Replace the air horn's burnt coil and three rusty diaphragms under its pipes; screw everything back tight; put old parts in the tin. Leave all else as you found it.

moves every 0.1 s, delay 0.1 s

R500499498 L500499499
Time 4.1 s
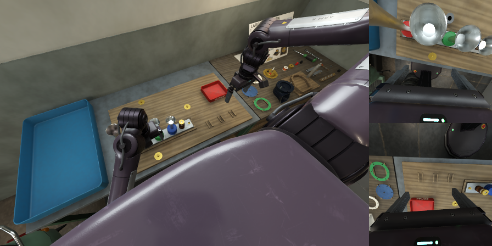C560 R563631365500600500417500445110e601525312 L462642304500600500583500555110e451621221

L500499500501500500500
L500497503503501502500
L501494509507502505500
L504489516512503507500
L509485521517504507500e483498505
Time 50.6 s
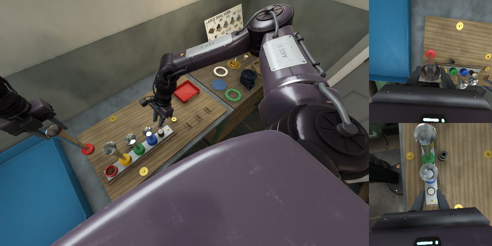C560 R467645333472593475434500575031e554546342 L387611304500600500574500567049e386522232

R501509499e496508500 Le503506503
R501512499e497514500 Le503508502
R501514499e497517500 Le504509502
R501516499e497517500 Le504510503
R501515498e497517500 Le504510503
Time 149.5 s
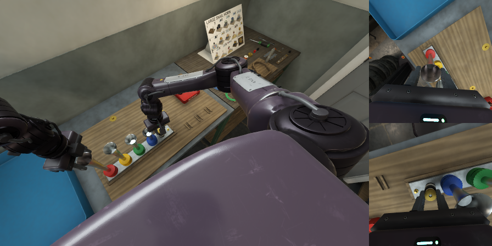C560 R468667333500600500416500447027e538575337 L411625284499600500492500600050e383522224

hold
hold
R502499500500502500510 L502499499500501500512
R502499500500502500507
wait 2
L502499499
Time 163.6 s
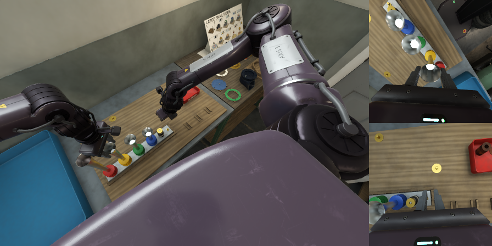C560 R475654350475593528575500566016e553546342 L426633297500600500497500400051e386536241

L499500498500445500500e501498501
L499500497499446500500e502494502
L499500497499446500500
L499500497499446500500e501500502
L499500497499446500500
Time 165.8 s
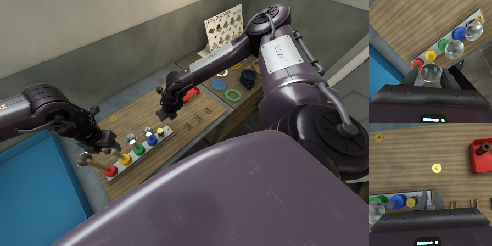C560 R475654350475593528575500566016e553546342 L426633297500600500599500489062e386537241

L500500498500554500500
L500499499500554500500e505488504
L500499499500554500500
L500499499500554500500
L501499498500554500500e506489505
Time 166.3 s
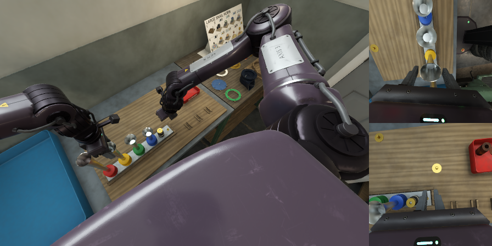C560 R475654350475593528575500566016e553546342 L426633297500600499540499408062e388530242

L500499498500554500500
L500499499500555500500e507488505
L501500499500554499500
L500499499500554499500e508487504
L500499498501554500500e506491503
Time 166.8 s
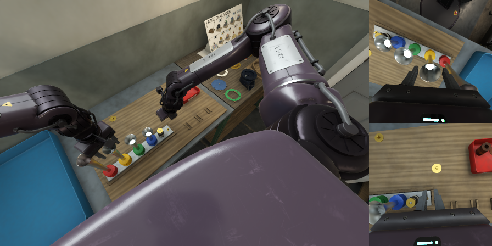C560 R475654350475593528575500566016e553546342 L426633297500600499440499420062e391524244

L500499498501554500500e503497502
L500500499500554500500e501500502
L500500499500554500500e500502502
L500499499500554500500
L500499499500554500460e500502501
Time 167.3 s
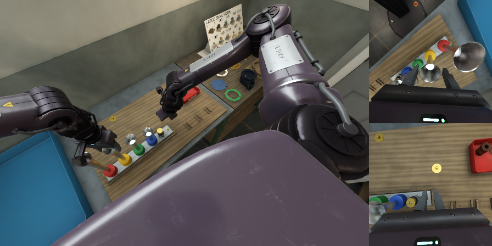C560 R475654350475593528575500566016e553546342 L426633297499600500400499501062e392521245

L501499499500555500460
L500500498500551500460e498505500
L500499498500530500500
L500500498500504499460
L500499499500477500490
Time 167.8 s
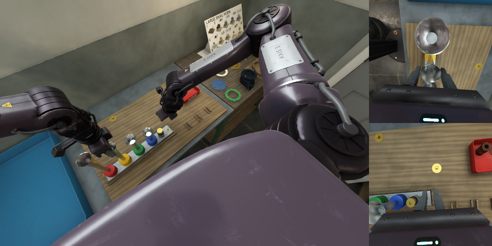C560 R475654350475593528575500566016e553546342 L426633296499600500438499578051e392522244

L500499498500456500490
L500499499500447500490
L500499499500445500500
L500499499500446500500e496511499
L500499499500446500500
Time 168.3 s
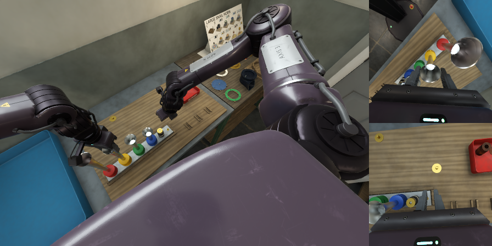C560 R475654350475593528575500566016e553546342 L426633296500600500401500513050e389528243

L499499499500446500500
L499499499500445500500e498504499
L499499499500445501500
L499499498500446501500
L498499498500446501500
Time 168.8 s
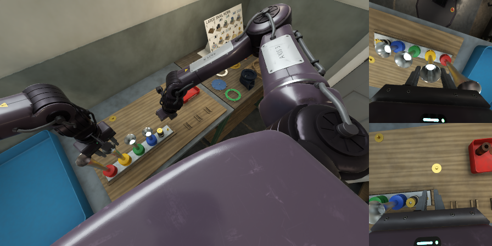C560 R475654350475593528575500566016e553546342 L426633296500600499448500415050e387532242

L498499498500446500500e498508499
L498499498500446500500e500504501
L498499498500445500500e500500500
L498499498500445500500e502497502
L499499497499446501500
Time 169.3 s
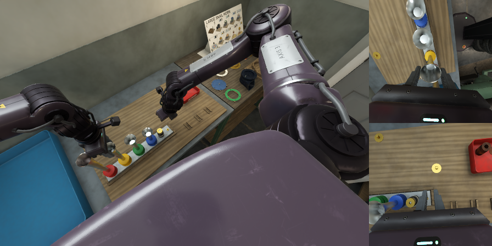C560 R475654350475593528575500566016e553546342 L426633297501600500548500412050e385536241

L499499497499446500500e500504501
L499499497500446500500e501498501
L499500497500446500500
L499500497500446500500e499506500
L499500497500446500500
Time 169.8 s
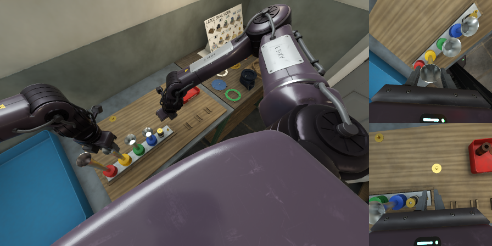C560 R475654350475593528575500566016e553546342 L426633297500600500600500497050e385537240

L499500497499450500511
L500500497499469500500
L500500497500491500500
hold
hold
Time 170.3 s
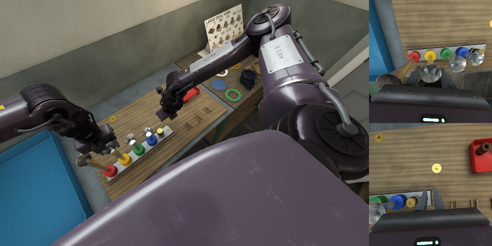C560 R475654350475593528575500566016e553546342 L426633297500600500585500553053e385540240

hold
hold
hold
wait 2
L500499499500523500500e502492502
L500499498500546500500
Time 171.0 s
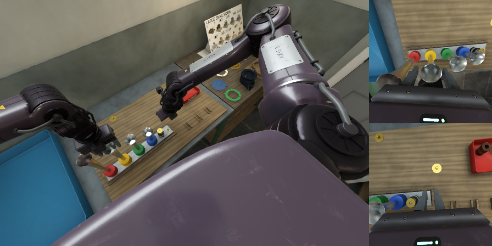C560 R475654350475593528575500566016e553546342 L426633297500600500588499548061e385540240

L501499498500554500500
L501499499500554500500e503490504
L500499499500554500500
L500499499500554500500
L500500499500554500500e505488504
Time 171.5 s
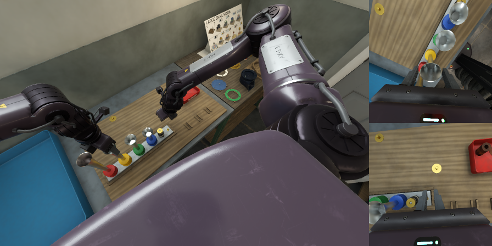C560 R475654350475593528575500566016e553546342 L426633296500600499586499449061e386534241

L500500499500554500500
L501499499501555500500
L501499498501555499500e505489503
L500499498500554500500
L500499499500554500500
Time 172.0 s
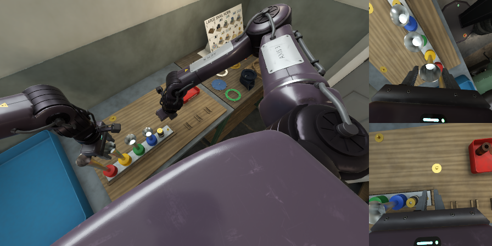C560 R475654350475593528575500566016e553546342 L426633296500600500499500400061e389528243

L500500499500554500500e507489505
L500499499500554500500
L500499498500554500500
L500499498500554500500e502496501
L500499499501554500500
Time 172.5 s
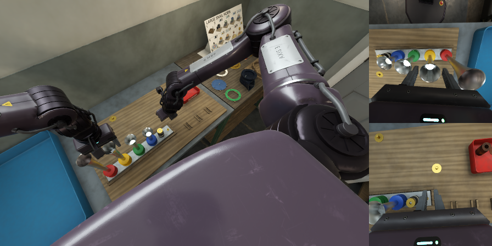C560 R475654350475593528575500566016e553546342 L426633296500600499413499451061e392522245

L500500499501554500500e500501501
L500500499500555500500
L500499499500554500460e500503501
L500499499500554500460
L500500498500550500460e501500501
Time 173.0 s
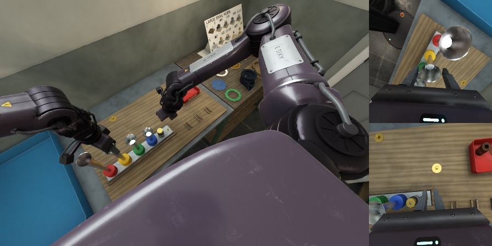C560 R475654350475593528575500566016e553546342 L426633297499600500414499551061e392521244

L501499499500530500500e497505500
L501499498500505500500
L500499498500477500460
L500500498500456500490
L500500498500447500490
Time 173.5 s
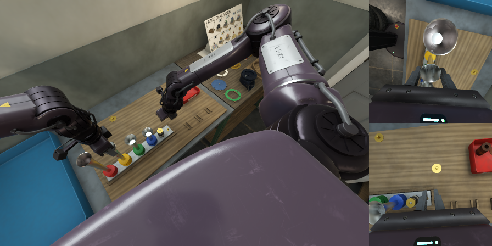C560 R475654350475593528575500566016e553546342 L426633296499600500420499561049e391523244

L500500498500445500490
L500500499500446500500
L499500499500446500500
L499500499500445500500e498508500
L499500499500445500500e499503500
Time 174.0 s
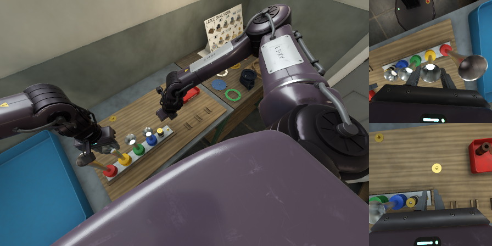C560 R475654350475593528575500566016e553546342 L426633297500600499408499462049e388531243

L499500498500446500500
L499500498500446500500
L499500498500446500500e497509498
L499500498500446500500
L499500498500445500500e499506500
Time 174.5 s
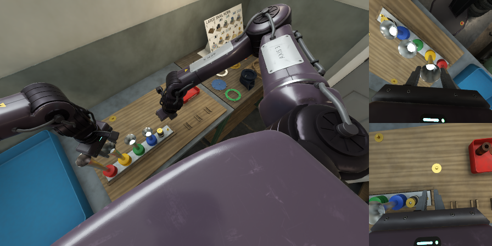C560 R475654350475593528575500566016e553546342 L426632296500600499476500403049e386534241

L499500498500445500500e501497501
L499500498500446500500e502496502
L499500498500446501500
L499500497500446500500e501499501
L499500497500446500500
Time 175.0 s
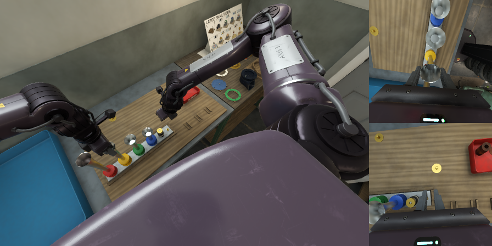C560 R475654350475593528575500566016e553546342 L426632297501600500579500439049e386536241

L499500497499446500500e499504500
L499500497499445500500e501499502
L500500497500445500500e501500502
L500499498500450500500
L500496499500469500500
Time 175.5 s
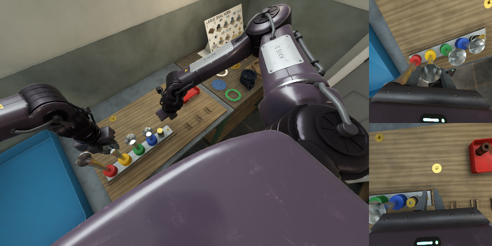C560 R475654350475593528575500566016e553546342 L426632296501600501593499537049e386536241

L500492499
L500493499
L501497499500500500500
L501498499
hold
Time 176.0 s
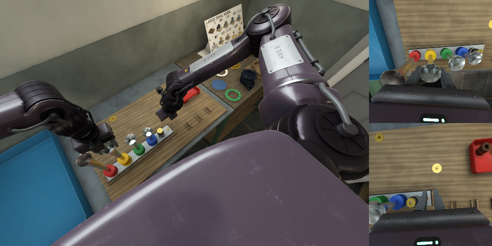C560 R475654350475593528575500566016e553546342 L426630296501600500584499554049e385536240

hold
hold
L498492500
L496485504
L491487510e504491504
L487493514e507489508
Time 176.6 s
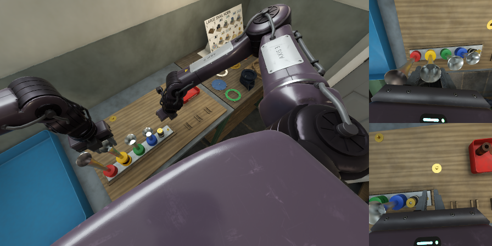C560 R475654350475593528575500566016e554546342 L425628297501600500584499554049e385535239

L488496513e507490508
L492498509e505491505
L496499503
L498498500
hold
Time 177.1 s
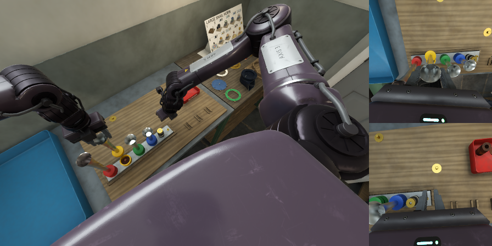C560 R475654350475593528575500566016e554546342 L420625304501600500584499553049e388530241

hold
hold
R500504484 L490496507
R499508468 L479493515
R496510457502500501500 L470491520
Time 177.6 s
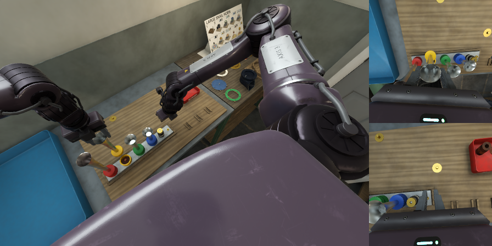C560 R475655347475593528575500566016e553547342 L418625305501600500585499553049e388530242

R492509452504500503500 L466489523
R487507450505500505500 L469490521
R482505451506500505500 L477492515
R476502454506500505500 L489495507
R470499457506500505500
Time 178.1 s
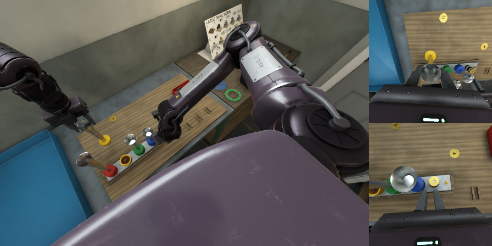C560 R469660322470589535575500566016e539556342 L402620317501600500585499553049e391529246

R465498461506500505500
R462497463506500505500e451528477 L501499498
R460499465506500505500
R460501467506500505500
R465503470505500504500
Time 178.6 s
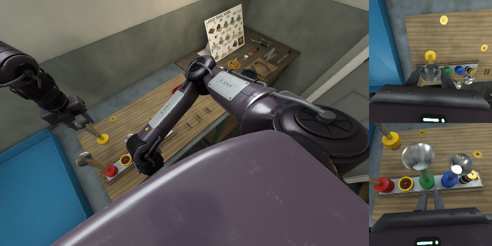C560 R450659301461581544575500566016e513573330 L401620317501600500585499553049e391529246

R470503475503500503500
R480502483
R488501490501500501500
R495501496
R499500498 L502499500
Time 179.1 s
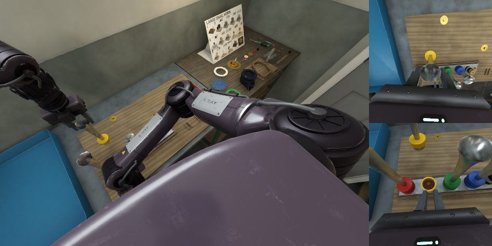C560 R435661290458577549575499566016e500581317 L401620317501600501585499553049e391529246

hold
hold
hold
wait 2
R502498500 L503499500
hold
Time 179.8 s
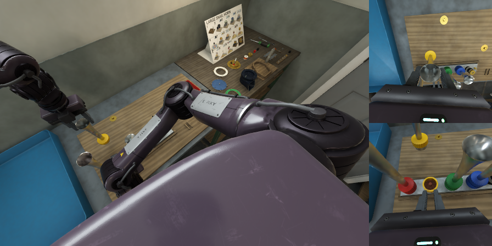C560 R434661289458576549575499566016e500581317 L401620317501600501585499553049e391529246

hold
hold
R494504508
R487510516
R485512517
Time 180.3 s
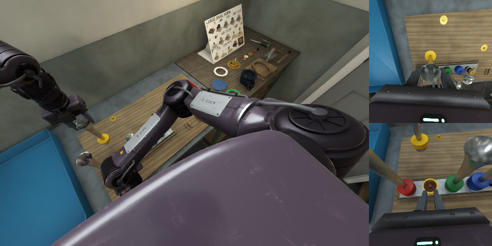C560 R433662291458576549575499566016e499580317 L401620318501600501585499553049e391529247

R488512514
R492512509499499501500
R496511505
R500511503
R501510501
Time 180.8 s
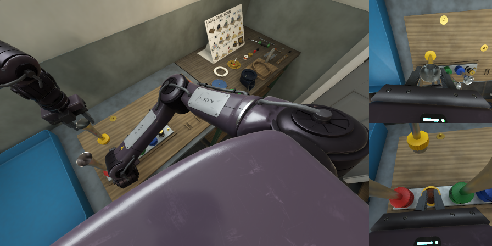C560 R426670297457577548575500567016e497576318 L402620317501600500585499553049e391529246

R500506500
hold
hold
R502499499500500500484
hold
R502499500
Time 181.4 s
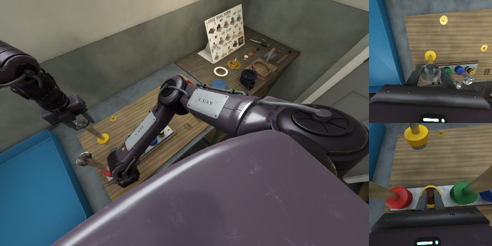C560 R426673298457577548575500567016e497576317 L401620317501600501584499553049e391529246

hold
hold
hold
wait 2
R502490499
R505481498
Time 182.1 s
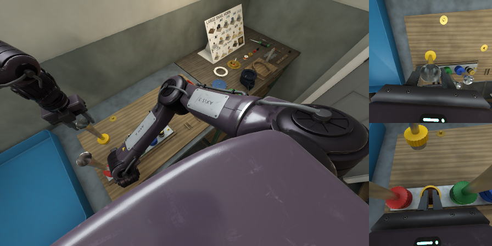C560 R426673298457577548575500567009e497576317 L401620317501600500585499553049e391529246

R519479498
R535480498e517497516
R545482504500501500500e523497520 Le503497505
R550486511500502500500e531497522
R552489517500503500500e534493523 L502498500
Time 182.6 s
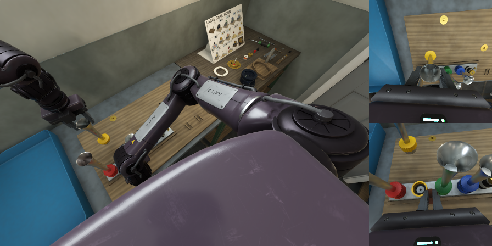C560 R439662298457577548575501567009e505574325 L402620317501600500585499553049e392528247

R550491522
R545492529501502500500
R542494535
R537496539500502499500
R533497541
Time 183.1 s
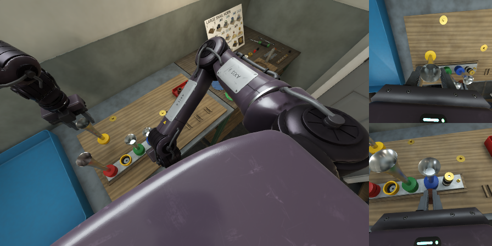C560 R466658315459576550577500563009e523562338 L401620318501600500585499553049e391528246

R528497541500502500500e523455507
R523497540500502500500e551482508
R522499541499502500500e572502507
R524499546500501501500e571504499
R524499549501501501500e558503494
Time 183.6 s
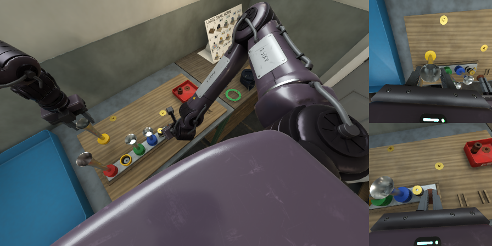C560 R479657336462577551580500560009e546545343 L401620317501600500584499553049e392528246

R521499549e550506491
R520500549500502500500e544510487
R520501549e538513487 Le502500503
R521501549500502500500e528514487
R521501549501502500500e520515489
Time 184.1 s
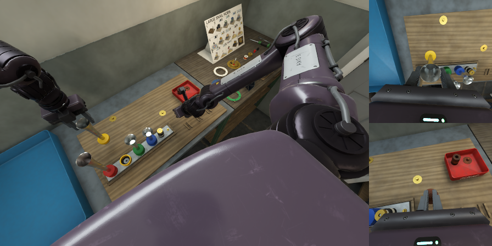C560 R491657364462577552581501558009e574549337 L401620318501600500584499553049e391528246

R521500549501502500500e513513492
R520501549e507511495
R519502548500502500500e498508500
R519503548
R518505549500502500500
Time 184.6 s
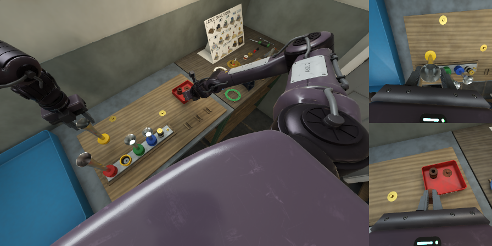C560 R502659392464577553583501555009e581555332 L401620317500600500585499553049e391528246

R518508548
R515512539501502500500
R511516528
R506513514
R502505503
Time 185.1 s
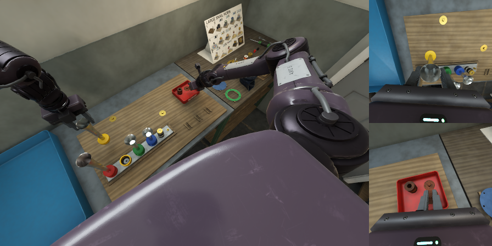C560 R511666416466577554585501553009e573561335 L401620317501600500585499553049e391528246

hold
hold
hold
hold
hold
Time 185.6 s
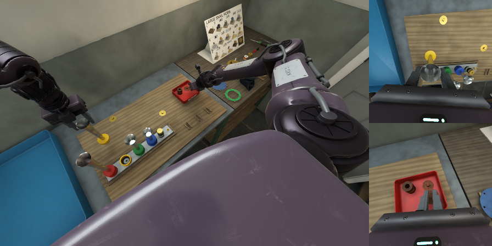C560 R512667417466576555585500553009e571562336 L401620317501600500584499553049e391527246

R498498499
R498498498
hold
hold
R500500499
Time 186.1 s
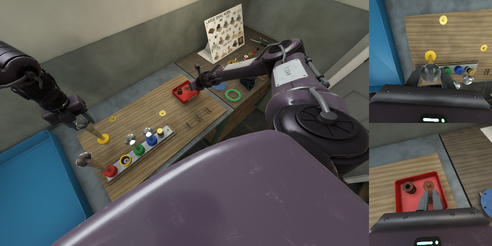C560 R511667417466576555585500553009e571562336 L401620317501600500585499553049e391528246

R500510499
R499520498500501499500
R499523498
R499520498500500500500
R500512498
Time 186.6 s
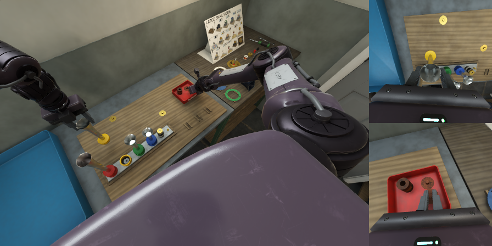C560 R511676418467577555585500552009e567567336 L401620317501600500585499553049e391527246

hold
hold
hold
R500498498500500500515
hold
hold
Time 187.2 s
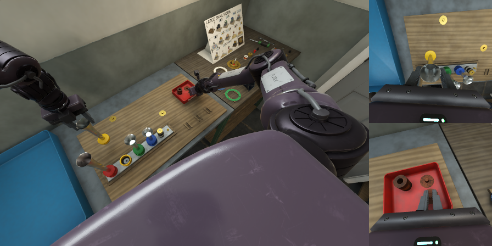C560 R511679417466577555585500552009e565569336 L401620317501600500585499553049e391527246

hold
hold
hold
R500497498500500500503
R499486498
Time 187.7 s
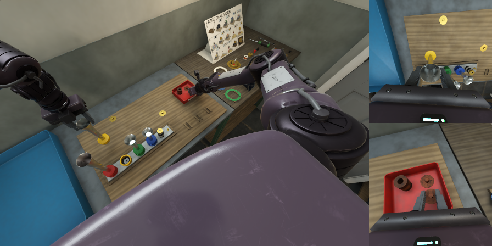C560 R511678417466577555585500552024e565569336 L401620317501600500585499553049e391528246

R496475495
R487473483
R477478469e508484501
R470485462e501490502
R467492460e496497502
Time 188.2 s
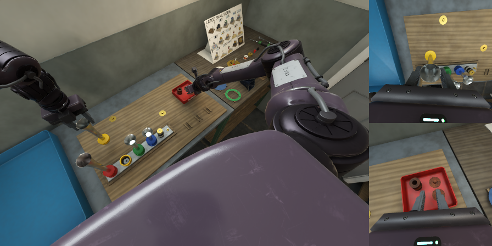C560 R507669412466577554585500552027e571562336 L401620317501600500585499553049e391528246

R467495460e492500503
R467495459
R467495459
R467495458
R468495458
